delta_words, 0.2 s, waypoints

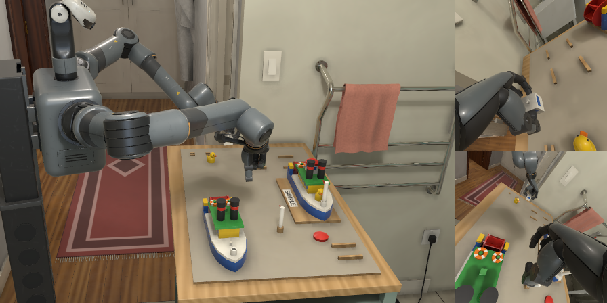R 89 658 1247, 0 100 0, 15 0 99, 18, tips 17 22 108, 26 70 109, 6 44 75, -13 41 67. L 30 773 1757, 1 100 1, -89 1 -46, 17, tips 17 -24 107, 26 -68 109, 6 -45 64, -13 -42 57. Base. Camera 1711, 2 42 91, 100 -4 0

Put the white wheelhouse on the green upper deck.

R down 1 away 1 tipaway 0 open 1t500500500i500500500m500500500r500500499 L left 20 up 20 near 20 ccw 9 close 14t501493498i499508497m500500500r500501500 B500500501
